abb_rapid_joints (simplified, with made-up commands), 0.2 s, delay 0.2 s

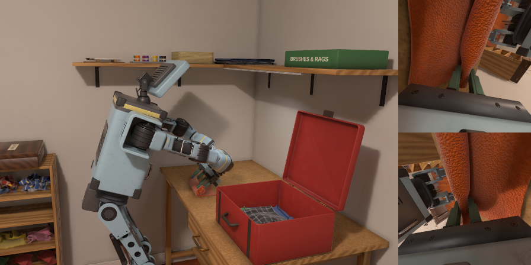R joints 87 -13 -107 29 -56 102 -48, 394 30 37, -76 0 -65, 65 -1 -76, 18. L joints 95 22 -115 60 123 -97 -57, 408 210 34, -76 0 -66, -66 1 76, 18. Torso joints 466. Base. Camera -142 -1782 767, 27 94 -21, 96 -28 2
T_ROB_R: MoveAbsJ [87.1,-12.9,-107.3,29.4,-56.4,102.3,-47.8], v10, fine, tool0;
T_ROB_R: g_MoveTo 17.8;
T_ROB_L: MoveAbsJ [94.8,22.2,-115.5,60.3,122.9,-97.5,-57.4], v10, fine, tool0;
T_ROB_L: g_MoveTo 18.3;
Set_torso [466.0];
Set_base [0.0,0.0,0.0];

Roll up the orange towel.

T_ROB_R: MoveAbsJ [87.9,-11.8,-107.3,32.2,-56.6,101.1,-46.3], v60, fine, tool0;
T_ROB_R: g_MoveTo 16.1;
T_ROB_L: MoveAbsJ [95.8,22.5,-116.3,61.6,123.1,-96.2,-57.0], v30, fine, tool0;
T_ROB_L: g_MoveTo 16.9;
Set_torso [465.1];
